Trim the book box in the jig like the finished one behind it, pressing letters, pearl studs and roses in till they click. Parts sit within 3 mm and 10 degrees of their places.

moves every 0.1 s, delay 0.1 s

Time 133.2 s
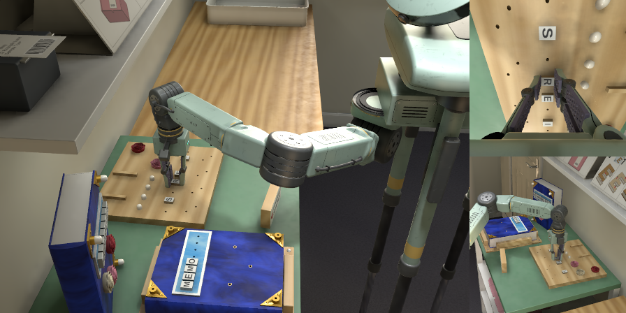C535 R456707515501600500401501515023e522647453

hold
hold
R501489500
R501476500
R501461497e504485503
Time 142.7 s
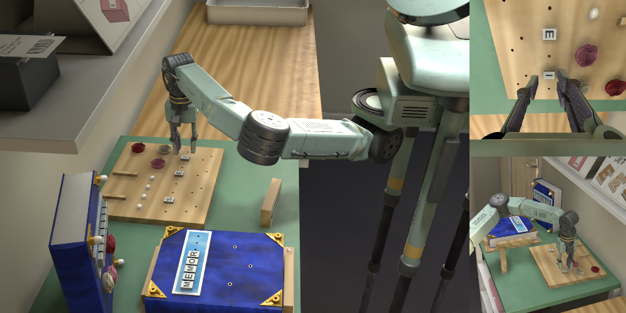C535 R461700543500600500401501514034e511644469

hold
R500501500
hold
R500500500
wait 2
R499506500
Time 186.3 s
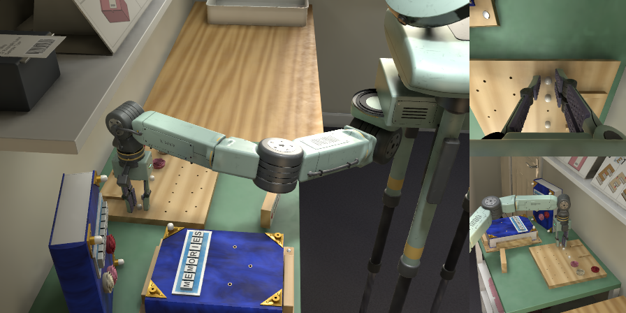C535 R435707490500600500401500514026e518652456

hold
hold
hold
hold
hold
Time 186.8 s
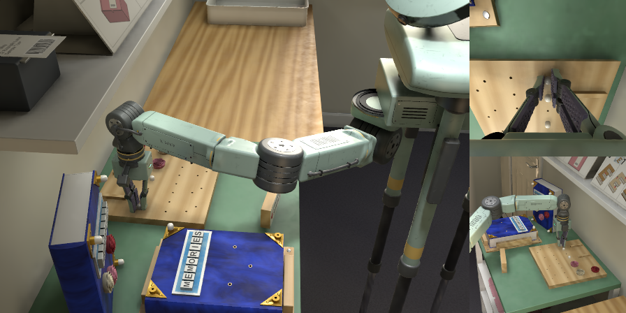C535 R435707490500600500401500514012e518652456

hold
hold
hold
R500489500
R501477500
R502461498
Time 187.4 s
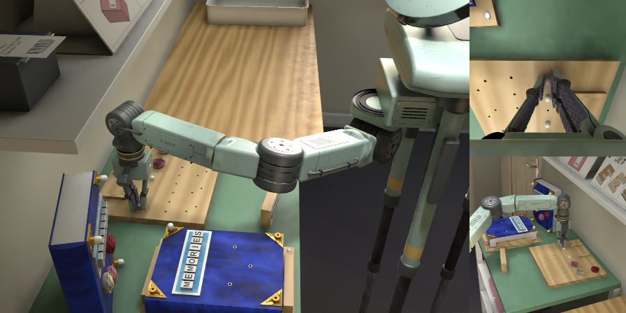C535 R435704490500600500401500514011e518650456

R503450493
R509449480
R517457465
R523472450
R526485441e530498473
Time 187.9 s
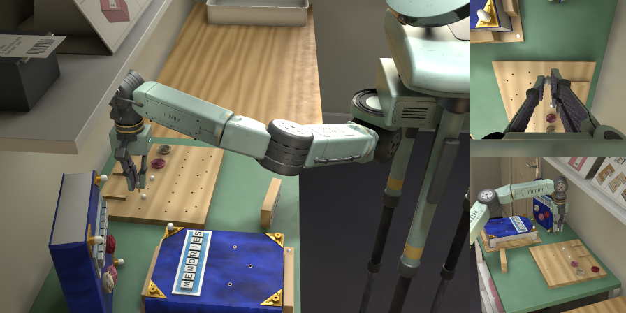C535 R440681479500600500401500514011e526640453

R526496438
R523500438
R518501436
R514501435
R510501435
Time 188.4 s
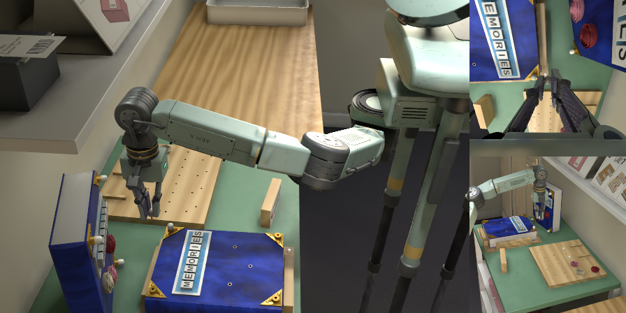C535 R452679442500600501401500514011e540642442

R507501436
R505505441
R504508451
R502511467
R500512480
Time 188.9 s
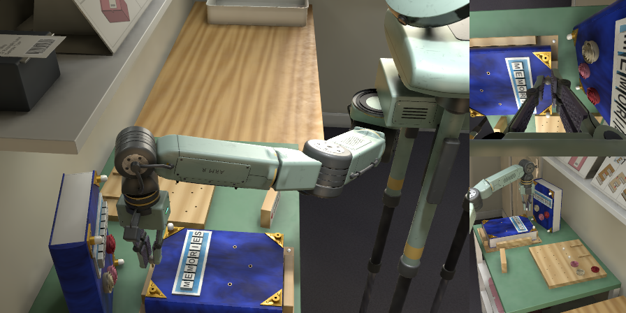C535 R455681416500600501401500514011e538645441

R499510491
R500507497
hold
R500502500
hold
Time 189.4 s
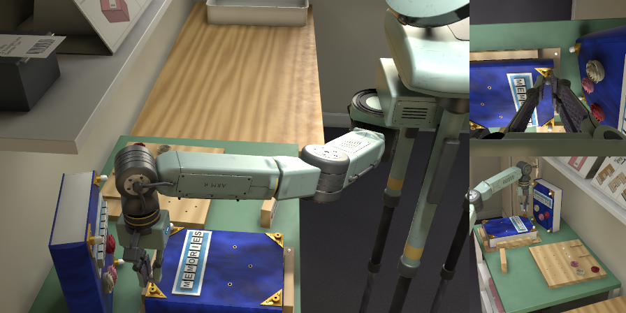C535 R455685412500600500401500514011e538646441

hold
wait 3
R500501500
R500503501
R500505501
R499506500
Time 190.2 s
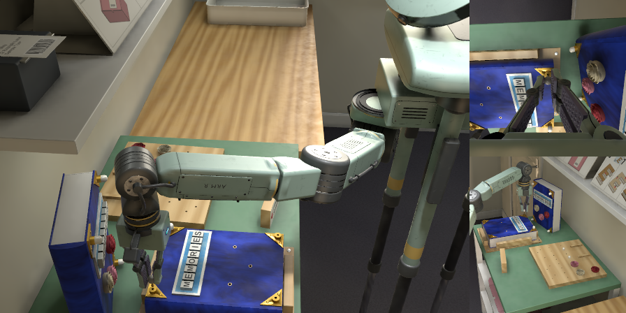C535 R455686412500600500401500514011e538647440

R499506500
R500506500
R500506500
R500505500
R500505500
